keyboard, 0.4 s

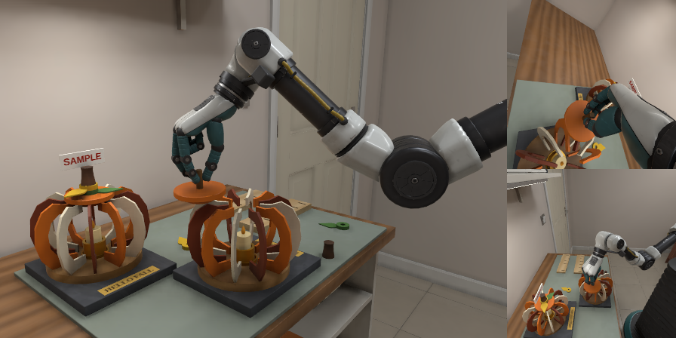R -93 185 670, -1 100 2, -96 0 -28, 4, tips 15 36 124, 24 54 125, 6 54 125, -10 42 57, -22 42 52. Base. Camera 422, 0 25 97, 100 -1 0

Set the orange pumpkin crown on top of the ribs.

> d53 f7 w40 q8 x4
